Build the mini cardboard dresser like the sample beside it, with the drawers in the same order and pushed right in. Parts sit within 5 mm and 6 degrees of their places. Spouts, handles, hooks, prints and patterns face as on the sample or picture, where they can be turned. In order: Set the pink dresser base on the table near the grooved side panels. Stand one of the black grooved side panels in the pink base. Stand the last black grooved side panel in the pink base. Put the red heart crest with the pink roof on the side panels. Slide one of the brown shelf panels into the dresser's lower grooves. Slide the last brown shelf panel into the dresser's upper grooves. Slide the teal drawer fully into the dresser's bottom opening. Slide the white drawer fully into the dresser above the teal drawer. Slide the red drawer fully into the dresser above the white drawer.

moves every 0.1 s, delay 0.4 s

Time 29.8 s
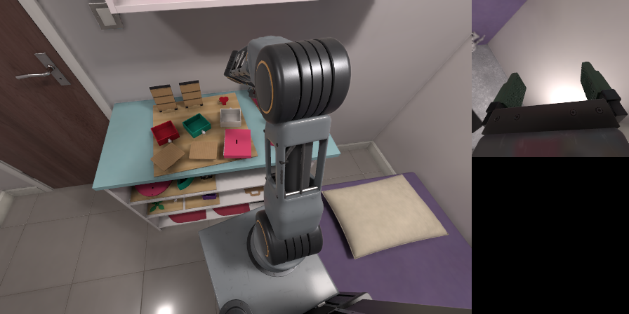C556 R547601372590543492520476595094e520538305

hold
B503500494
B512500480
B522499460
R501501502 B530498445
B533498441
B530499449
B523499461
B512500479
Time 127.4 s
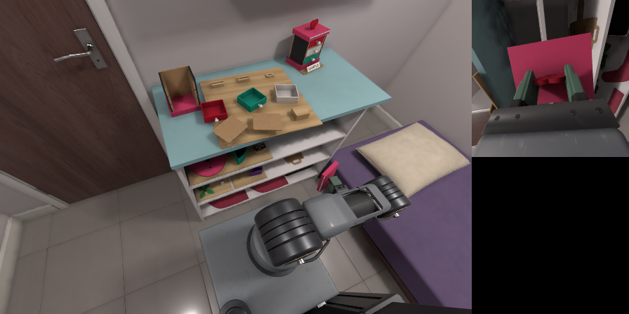C556 R616714358485514598512598488046e600626300

B507500500
B504500500
hold
hold
hold
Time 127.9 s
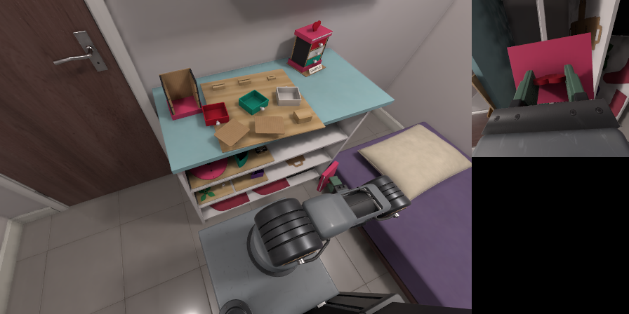C556 R616714358485514598512598488046e600626300

R500499500
R500497500
R500491500
R500484500
R500475500
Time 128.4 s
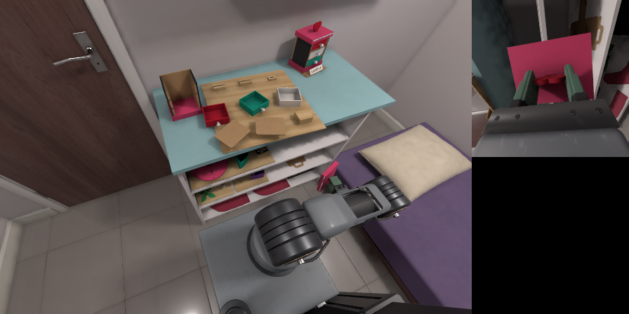C556 R616714358485514598512598488046e600626300

R500468500
R500461500
R500456500
R499454500
R499453500
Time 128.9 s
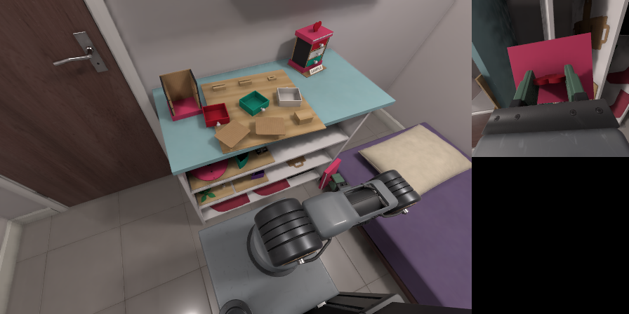C556 R616704358485514598513598487046e602615301

R500453501
R500453501
R500454500
R500454500
R500453500
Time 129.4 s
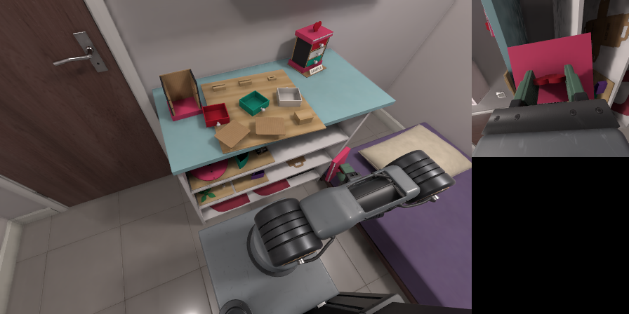C556 R616680358485514598512598487046e600592300

R500453500
R500454500
R500454500
R499453500
R499453500
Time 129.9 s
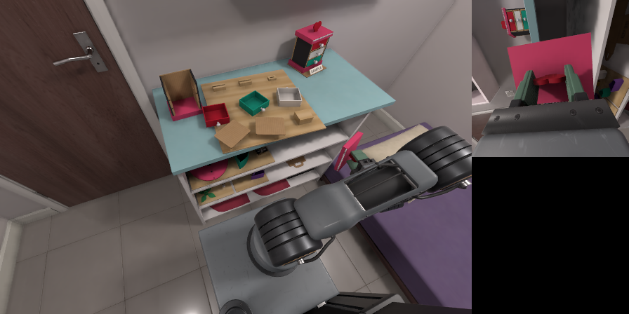C556 R616653358485514598512598487046e592570297

R500453500
R500454500
R499453501
R498454502500499500500
R496456504
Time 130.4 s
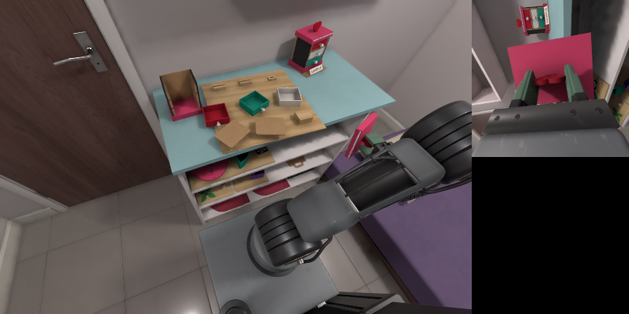C556 R616631358485514598512598488046e579553292

R493459507500498500500
R488465513500496500500
R484472519500495500500
R479479524501493500500
R474484528501492500500
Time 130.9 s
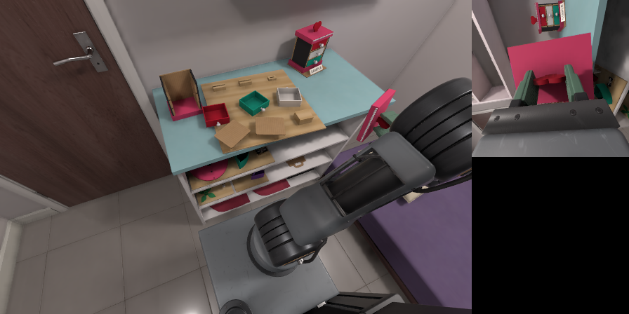C556 R614605360483514597513598488046e565542288

R469489532500491500500
R466491534500490500500
R465492534500490500500
R464492535500490500500
R462492534500490500500
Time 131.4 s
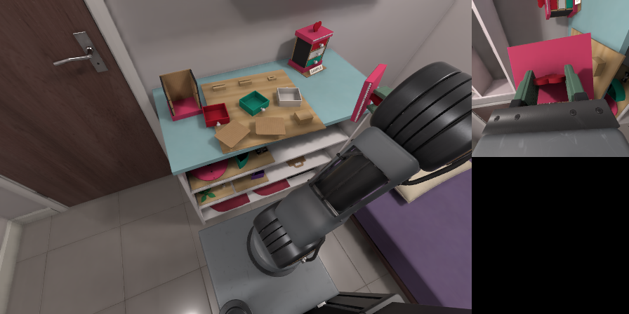C556 R602596373471514595514598489046e557539291

R461491533500489500500
R459491531500489500500
R457492530500490500500
R455492528501490500500
R454491526501490500500
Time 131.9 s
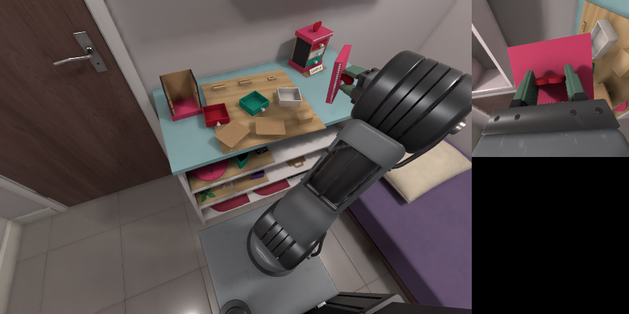C556 R582592391454514587516598492046e553539298

R453491525500490500500
R450492523500489500500
R449493521500489500500
R448493519500490499500
R447494516500490498500
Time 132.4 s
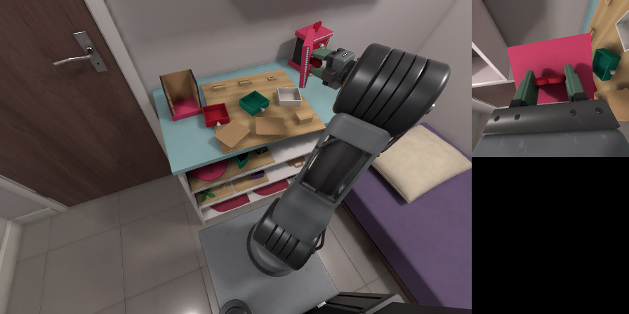C556 R558587405438514577517598496046e548540304

R446497514499490497500
R446499512499490495500
R446501510500490493500
R445503507500489492500
R445504505500489492500
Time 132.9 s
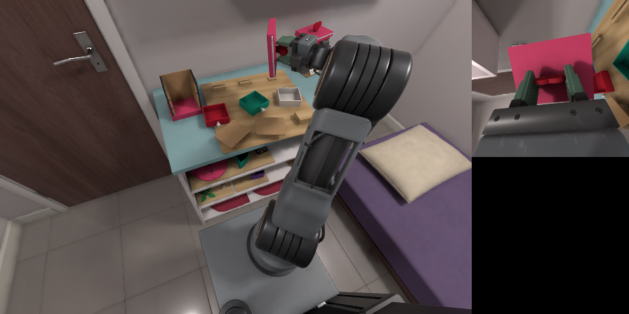C556 R530584415425517564520598498046e541542310

R445504503500490491500
R445503500501490491500
R444503498501490491500
R444503496501490491500
R445503494501490492500
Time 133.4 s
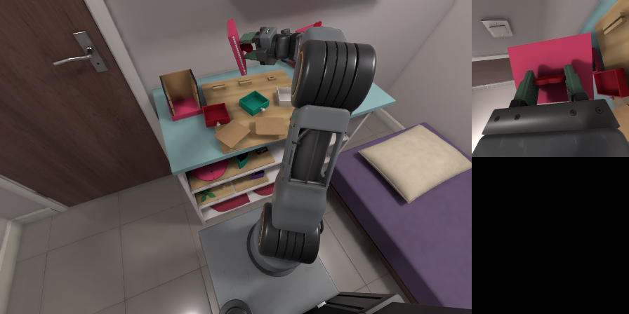C556 R501586419417528549534594503046e533543315

R448503492502490492500
R453503492503491492500
R459503492503492491500
R468504494502494492500
R476504496503495492500
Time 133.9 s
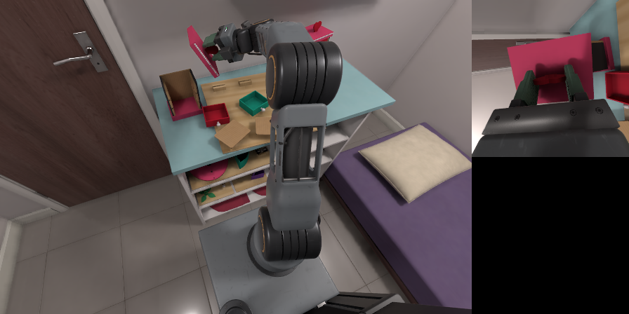C556 R472588416415541534547587513046e523545318

R486504498503496493500
R493504500502498494500
R499505501501499495500
R500504501501500496500
R501502500501500498500
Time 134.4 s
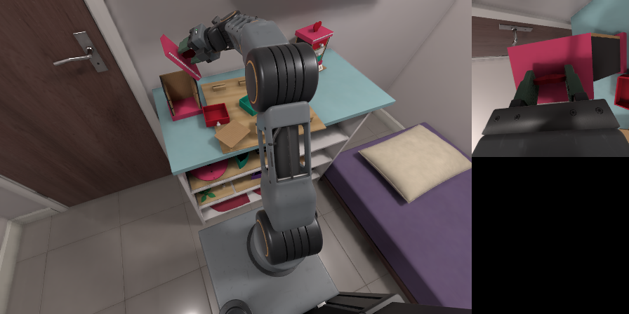C556 R456590413419553527558578524046e517547319

hold
hold
hold
R499501500501500498500
R498502501502500495500
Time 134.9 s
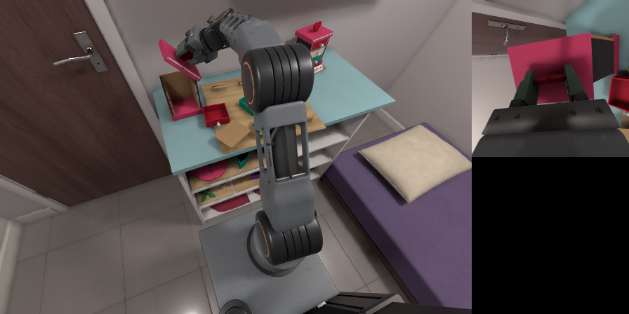C556 R456591413422556527562574525046e516547319

R494504501503500491500
R492507501505500487500
R490508501506500485500
R490507501507501484500
R490507501507501483500
R490507501507500483500
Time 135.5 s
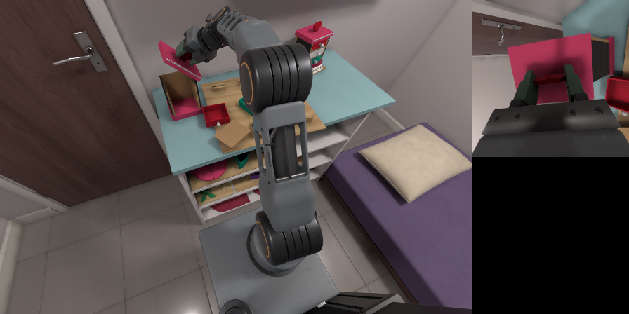C556 R454593414427562529569567528046e514547319

R491509500506500483500
R492510499506501483500
R493510498507501483500
R493509498507500483500
R493509499506500484500
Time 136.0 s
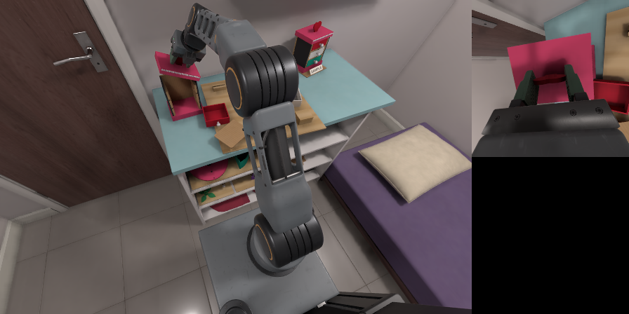C556 R449597414448577538585540535046e508548318

R494508499506500485500
R496506499504500489500
R498503499503500494500
R499501500
hold
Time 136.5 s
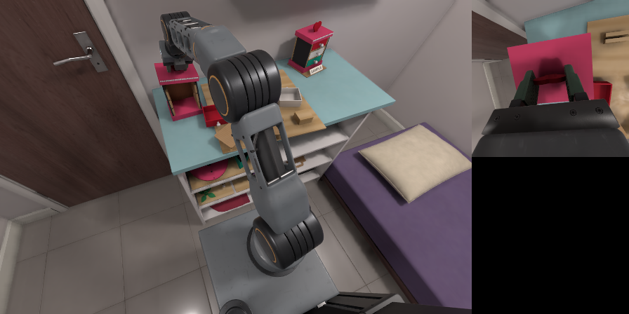C556 R445603413475584548593506537046e501550317

hold
hold
R501500500499500500500
R501500499
R501501499499500500500
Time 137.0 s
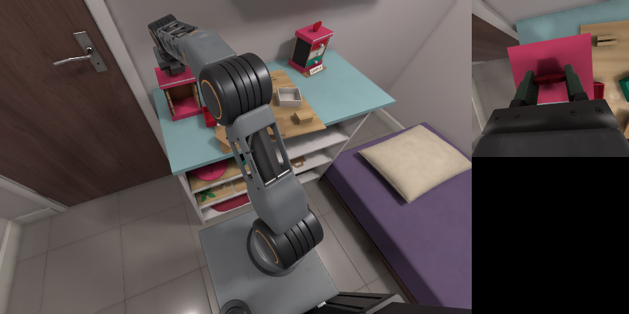C556 R444603413480584551593500537046e500551317

R501503500
R500508500
R500511500
R500510499
R500507500
hold
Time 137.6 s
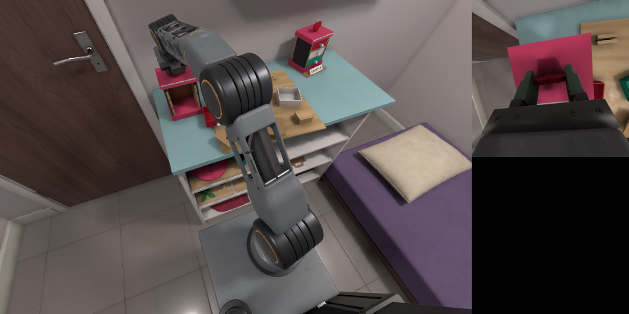C556 R444605413480584550593500537046e500551318

hold
R500505500499500500500
R500506500
R500507500
R500508500
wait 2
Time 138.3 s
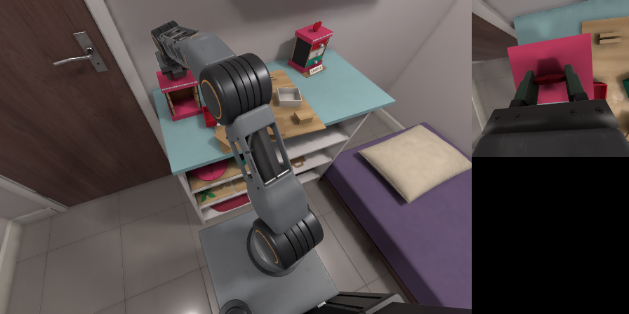C556 R444607413479584550593501537046e500551318

R500505500
R500501500499500500520
hold
R501501500
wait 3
R500499499
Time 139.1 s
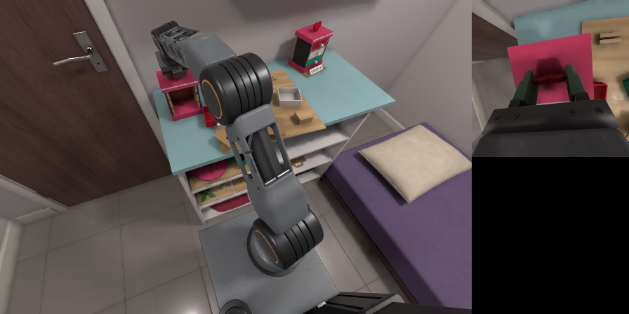C556 R444607413479584550593501538057e500551318

R501495497
R502488495
R504478491
R505471487
R504475488
R503484492
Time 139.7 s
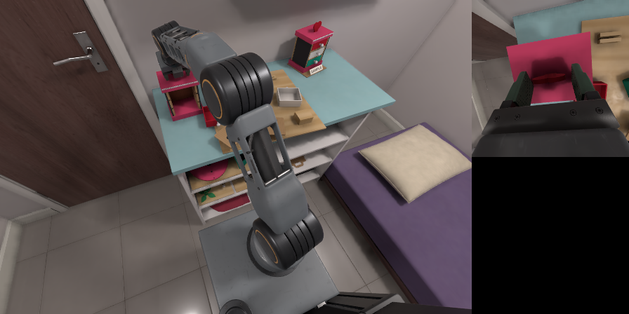C556 R445605412479584550593501537066e501550316

R502494497
R501497499
hold
hold
hold
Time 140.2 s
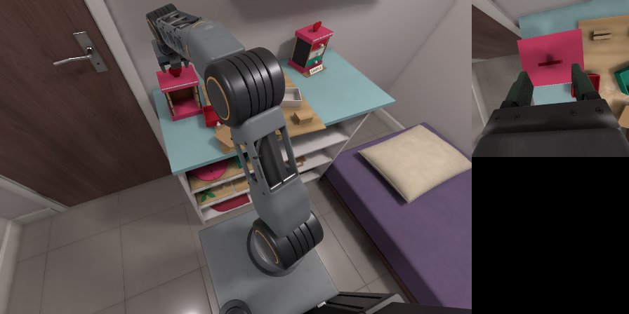C556 R447595407479584550593501538066e504545311

R500496501e499496500
R500488501e499488500
R500479500e500480500
R500474500e500477499
R500472500e500477499
R500475500e500478500
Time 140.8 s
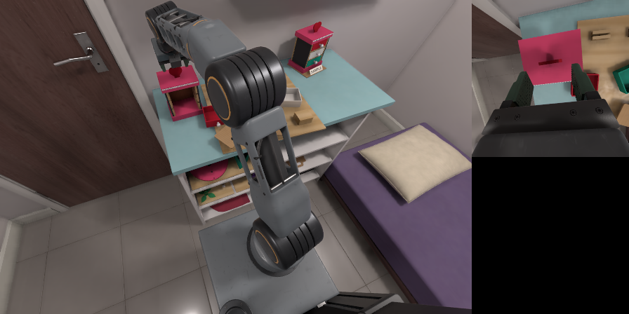C556 R447595407479584550593501538066e504546311

R500478500e500479500
R500481500e500479500
R500483500e500479500
R500489500e500483500
hold
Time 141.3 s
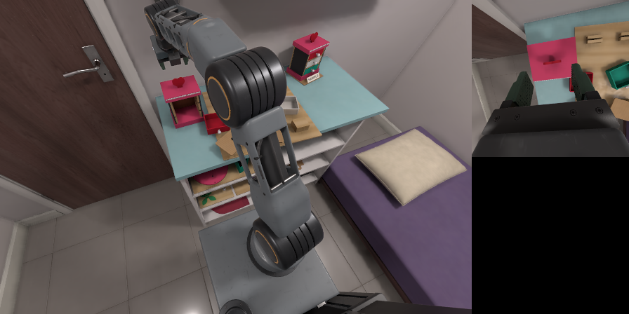C556 R447593407479584550593501538066e504545311

hold
hold
hold
hold
R501503498500502502468
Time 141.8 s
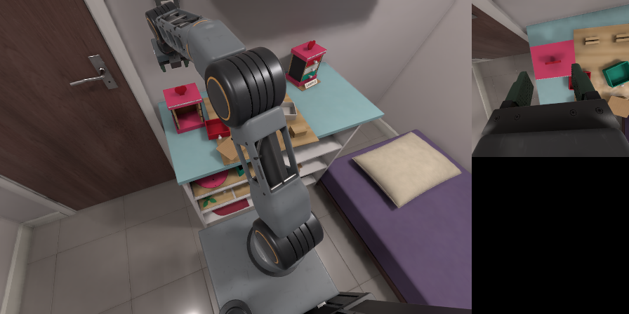C556 R447595407479584550593501538066e503546312

R503507496500505506500
R507513494499511514500
R510517492499516522500
R513516492500520526500
R516512494501522527500
R518508497501523528500
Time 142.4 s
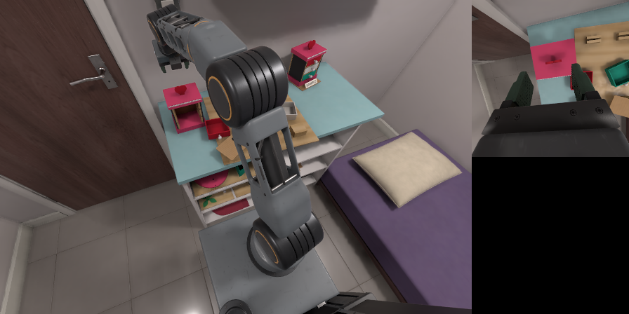C556 R448598406475582551595510530063e506544309

R519505498502522527500
R518502499503519522500
R515501499503516518500
R515500500503515517500
R519501500503517518500
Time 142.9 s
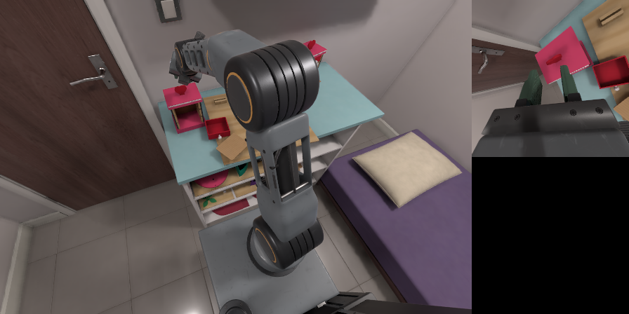C556 R456604403462567564586552497034e513538302

R524501499504521521500
R529502498506524523500
R533504496507525523500
R536508493508525523500
R539512490509526522500
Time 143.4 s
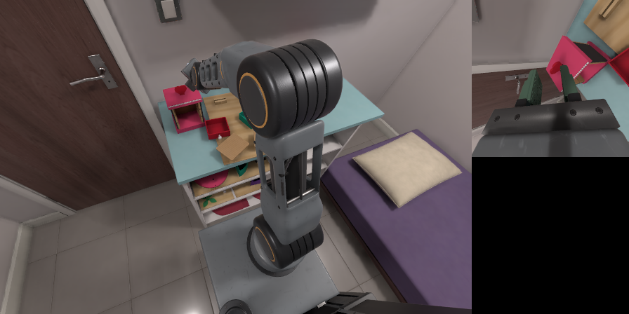C556 R465604403464550579558578477034e516536298

R543518485509526520500
R544524481508526517500
R543529478508524513500
R540533476507521509500
R537536474505518505500
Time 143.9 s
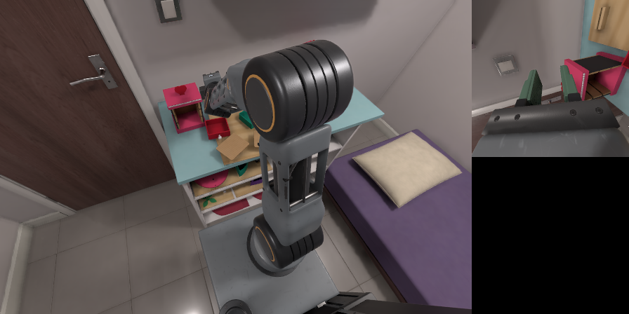C556 R484608399490527596508596474034e516536297

R535538472503516501500
R532540472501514498500
R530541472500513496500
R528542471499511494500
R527542471498509492500
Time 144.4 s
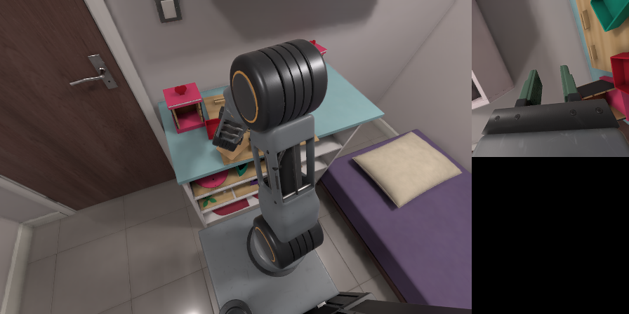C556 R508626384526516595482598489034e511541307

R525542471497507491500
R523540472496506491500
R517531478497505493500
R511519487498503495500
R505509494
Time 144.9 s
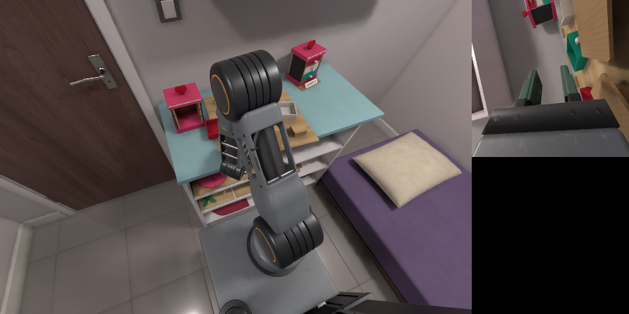C556 R523648369544513589492599490034e501556324

hold
hold
hold
hold
R502499502
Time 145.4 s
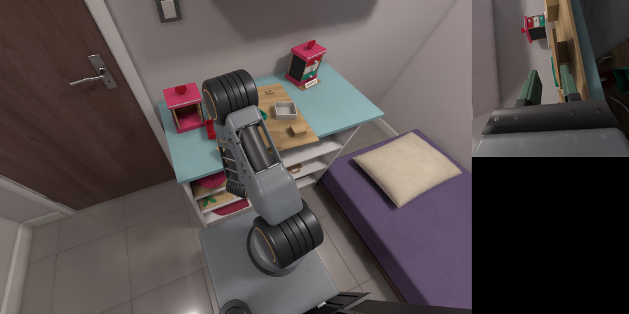C556 R528657362549512586500599487034e497567332

R504497504499500499500
R508498508
R510500511500500499500
R511504515
R510506516
R507505512
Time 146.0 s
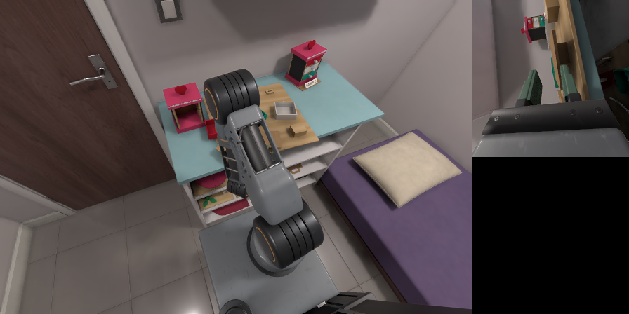C556 R529656363549512586500599486034e500566332

R504502506
R501501502
hold
hold
R500500500500500500466
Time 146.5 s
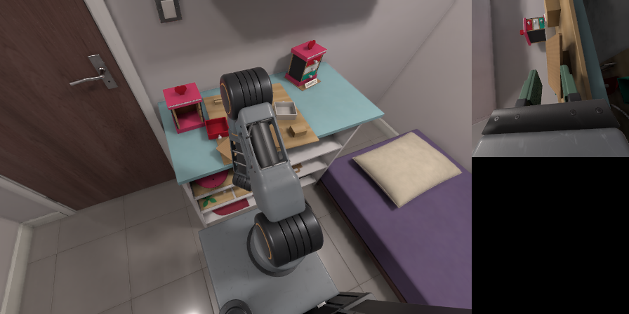C556 R534658370550512586501599486034e506568336

hold
hold
hold
hold
hold
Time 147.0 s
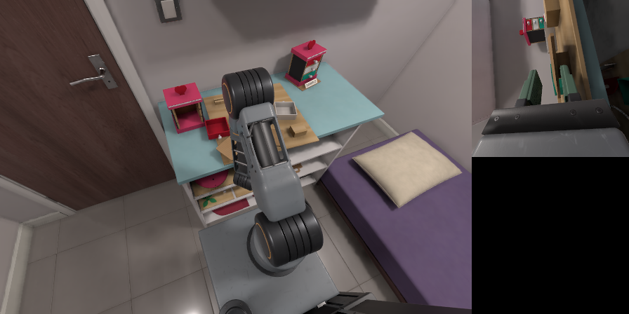C556 R534658371549512586501599486034e506568337

hold
hold
R500498500
R499492502
R497484504
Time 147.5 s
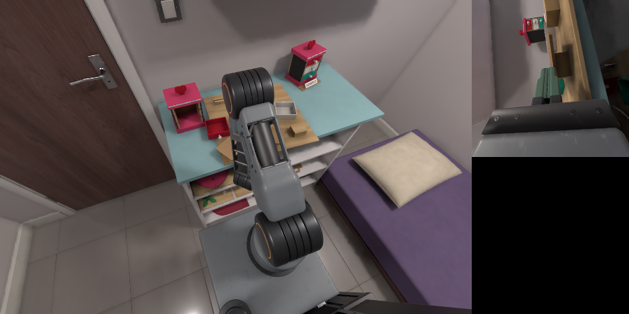C556 R534658371549512586501599486000e506568337

R488479504501498500500
R477478503501497500500
R464479501501495501500
R455481501502494501500
R450486501502493500500
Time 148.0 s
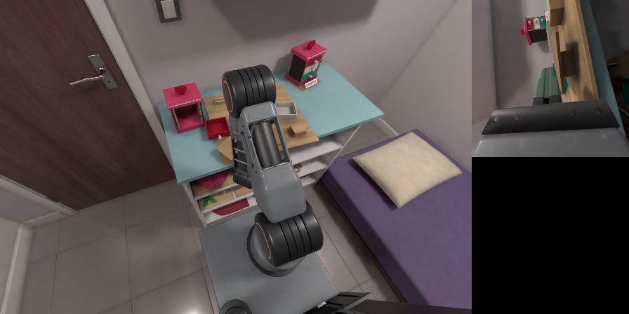C556 R533654372549512586501599486000e506562332

R448491502502493500500
R447496502503493501500
R447501502503493501500
R447505503502493501500
R448508503502493500500
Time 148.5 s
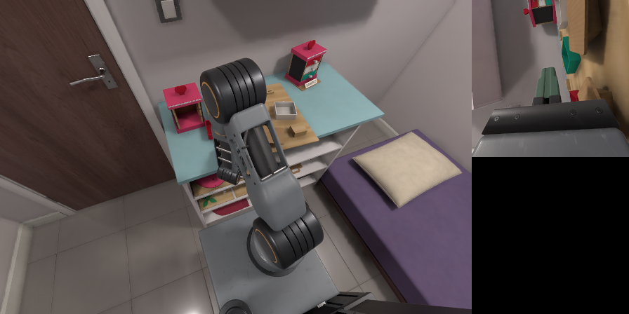C556 R512645372540509591502599489000e495556320

R449510503502493500500
R450513503502493501500
R450515504502492501500
R450516504503492501500
R454515504503492501500
